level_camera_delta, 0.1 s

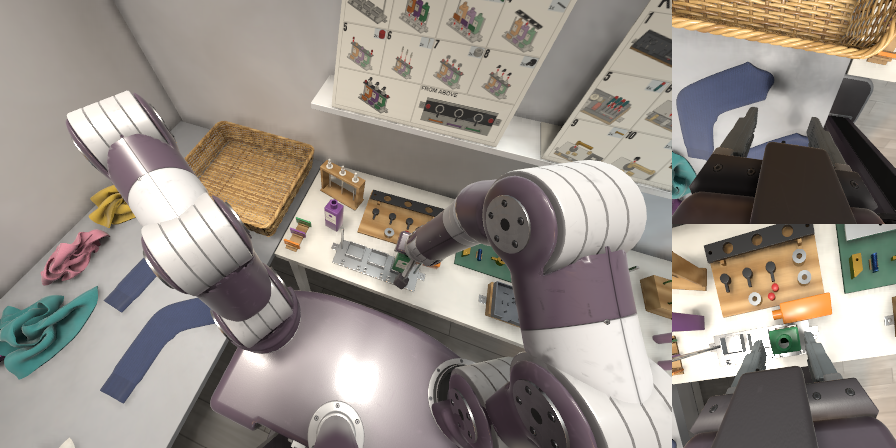R 204 662 312, 13 91 39, 93 1 -36, 56. L -343 695 363, -1 100 0, 92 0 -39, 72. Base. Camera 824, 0 86 51, 100 0 0

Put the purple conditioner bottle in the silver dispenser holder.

R499494501501500506500 L552495519500503499500 B500500500
